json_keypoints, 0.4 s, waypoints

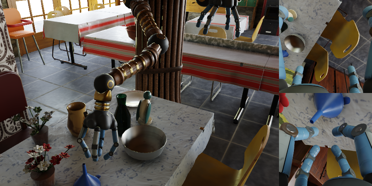R 887 -553 160, 40 -19 -90, 28 96 -9, 50, tips 0 -35 179, 34 0 178, 0 34 178, -34 0 178. L 534 100 547, -2 -9 -100, -53 84 -6, 195, tips 0 110 179, 110 0 179, 0 -110 179, -110 0 179. Camera 1661 -555 816, -87 20 -45, 22 98 0
{"right": {"points": [839.5, -530.0, 267.4, 877.8, -586.8, 162.9, 897.1, -519.9, 157.0], "thumb": [0.0, -35.2, 178.8], "index": [34.2, 0.0, 178.5], "middle": [0.0, 34.3, 178.5], "ring": [-34.3, 0.0, 178.4]}, "left": {"points": [536.8, 110.7, 666.5, 476.8, 191.2, 540.3, 591.3, 9.2, 553.6], "thumb": [0.0, 109.8, 178.8], "index": [109.8, 0.0, 178.8], "middle": [0.0, -109.8, 178.8], "ring": [-109.8, 0.0, 178.8]}}

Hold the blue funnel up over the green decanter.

{"right": {"points": [858.7, -534.4, 263.7, 894.5, -604.7, 166.7, 891.1, -538.9, 143.0], "thumb": [0.0, -34.9, 178.1], "index": [34.5, 0.0, 178.6], "middle": [0.0, 34.6, 178.6], "ring": [-34.6, 0.0, 178.6]}, "left": {"points": [536.8, 110.5, 666.4, 476.9, 191.0, 540.2, 591.3, 9.1, 553.6]}}
